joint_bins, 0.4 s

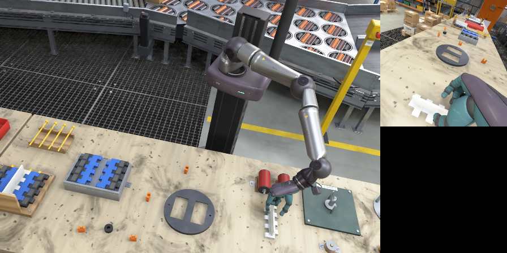R joints -71 90 -63 44 25 68 125, 582 419 71, 34 11 -94, 31 -95 0, 21, tips 15 22 124, 15 72 126, 7 43 74, -10 40 66, -22 39 59. Torso joints 815. Base. Camera 1429 336 1163, -68 -25 -68, -44 89 11

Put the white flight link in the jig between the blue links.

128 130 129 128 128 127 129 34 128 132 128 128 123 128 128 128 128 128 128 128 128 128 128 128 128 128 128
